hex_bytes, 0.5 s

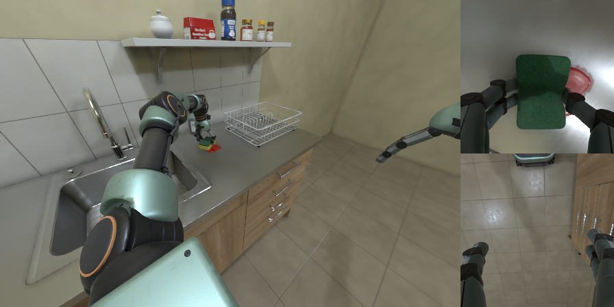R 436 226 261, 0 100 0, -62 0 78, 126, tips 0 -75 146, 12 74 147, -12 74 147. L -137 439 765, 7 98 16, 91 0 -41, 48, tips 0 36 145, 12 -29 146, -12 -29 146. Camera 472, 0 57 82, 100 0 0

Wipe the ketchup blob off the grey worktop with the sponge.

8008008008008008000008008008008008008008008008007DF84E866800800800BE2800800800800800800800800800
